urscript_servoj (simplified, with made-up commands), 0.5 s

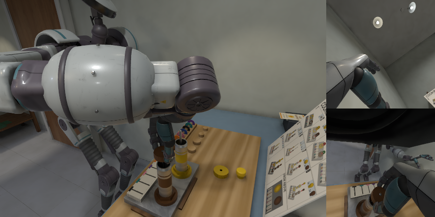R joints 125 56 -99 90 130 -99 -104, 645 -316 222, -5 -2 -100, -77 63 2, 46, tips 21 24 153, 34 90 155, 9 90 154. L joints -9 13 17 141 12 21 5, 477 313 249, 100 -1 -2, -2 9 -100, 119, tips 21 14 152, 30 -130 154, 6 -130 154. Torso joints 422. Base. Camera 876 -690 543, -47 79 -40, 87 49 -5
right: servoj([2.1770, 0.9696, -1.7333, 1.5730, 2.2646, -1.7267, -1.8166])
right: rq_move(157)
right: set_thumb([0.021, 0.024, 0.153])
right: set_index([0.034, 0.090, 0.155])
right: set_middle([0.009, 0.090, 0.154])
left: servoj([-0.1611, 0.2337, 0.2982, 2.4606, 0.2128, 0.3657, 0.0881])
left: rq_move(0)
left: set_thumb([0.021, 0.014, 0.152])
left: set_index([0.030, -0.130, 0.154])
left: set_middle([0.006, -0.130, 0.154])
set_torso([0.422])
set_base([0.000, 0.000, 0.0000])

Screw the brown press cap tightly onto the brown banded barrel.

right: servoj([2.1594, 0.9649, -1.7602, 1.5704, 2.2513, -1.6966, -1.8365])
right: rq_move(189)
right: set_thumb([0.022, 0.038, 0.151])
right: set_index([0.033, 0.081, 0.153])
right: set_middle([0.009, 0.082, 0.152])
left: servoj([-0.1601, 0.2336, 0.2998, 2.4640, 0.2136, 0.3632, 0.0885])
left: set_thumb([0.021, 0.013, 0.152])
set_torso([0.421])
